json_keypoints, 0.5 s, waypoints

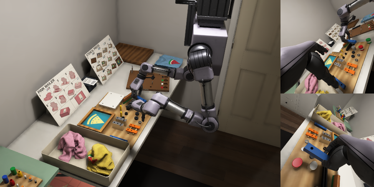R 418 -173 147, 0 0 -100, 53 85 0, 19, tips 15 29 124, 22 63 126, 5 63 125, -12 43 56, -28 40 51. L 360 171 288, 22 -27 -94, -60 72 -34, 96, tips 15 12 123, 26 -105 124, 5 -106 125, -16 -106 122, -40 -102 103. Base. Camera 156 1563 1450, 11 -80 -59, -99 -14 1
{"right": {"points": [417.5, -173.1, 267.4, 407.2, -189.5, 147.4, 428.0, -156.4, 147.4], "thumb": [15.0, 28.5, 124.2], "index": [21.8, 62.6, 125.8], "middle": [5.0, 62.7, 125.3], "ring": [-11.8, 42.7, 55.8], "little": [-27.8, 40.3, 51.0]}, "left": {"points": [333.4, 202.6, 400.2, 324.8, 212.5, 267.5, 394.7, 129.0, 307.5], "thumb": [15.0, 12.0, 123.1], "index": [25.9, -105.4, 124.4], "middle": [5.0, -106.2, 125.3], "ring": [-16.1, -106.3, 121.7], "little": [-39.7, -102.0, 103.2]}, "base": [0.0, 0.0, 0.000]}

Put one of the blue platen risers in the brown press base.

{"right": {"points": [387.9, -349.8, 246.7, 377.4, -356.7, 126.7, 397.5, -342.7, 126.7], "thumb": [19.3, 56.2, 113.6], "index": [20.9, 47.1, 120.5], "middle": [5.0, 49.5, 119.9], "ring": [-11.7, 42.8, 55.8], "little": [-27.6, 40.4, 51.0]}, "left": {"points": [333.4, 202.7, 399.9, 324.8, 212.5, 267.3, 394.7, 129.0, 307.3]}, "base": [-0.2, -0.3, 0.000]}
